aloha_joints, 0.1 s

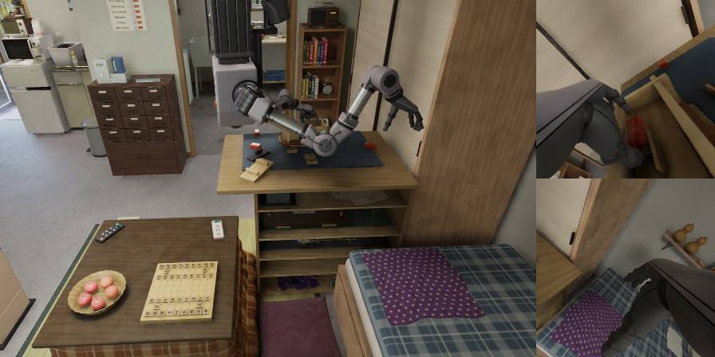R joints 58 26 95 27 -115 2, 593 -425 391, 0 0 -100, 100 0 0, 96, tips 15 -12 123, 26 105 124, 5 106 125, -16 106 122, -40 102 103. L joints -9 27 127 16 -63 18, 472 340 114, 27 -4 -96, -96 0 -27, 45, tips 15 -5 125, 24 -86 126, 5 -43 74, -11 -40 66, -27 -38 59. Torso joints 782. Base. Camera -118 -1537 914, 15 84 -52, 98 -18 -1
[-0.154, 0.464, 2.222, 0.276, -1.104, 0.311, 0.47, 0.015, -0.005, 0.125, 0.024, -0.086, 0.126, 0.005, -0.043, 0.074, -0.011, -0.040, 0.066, -0.027, -0.038, 0.059, 1.005, 0.458, 1.656, 0.475, -2.006, 0.042, 1.00, 0.015, -0.012, 0.123, 0.026, 0.105, 0.124, 0.005, 0.106, 0.125, -0.016, 0.106, 0.122, -0.040, 0.102, 0.103, 0.782, 0.000, 0.000, 0.000]

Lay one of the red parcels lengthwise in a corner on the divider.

[-0.194, 0.472, 2.221, 0.250, -1.003, 0.333, 0.33, 0.015, -0.014, 0.125, 0.023, -0.075, 0.126, 0.005, -0.043, 0.074, -0.011, -0.040, 0.065, -0.027, -0.038, 0.059, 1.005, 0.458, 1.655, 0.474, -2.006, 0.041, 1.00, 0.015, -0.012, 0.123, 0.026, 0.105, 0.124, 0.005, 0.106, 0.125, -0.016, 0.106, 0.122, -0.040, 0.102, 0.103, 0.782, 0.000, 0.000, 0.000]
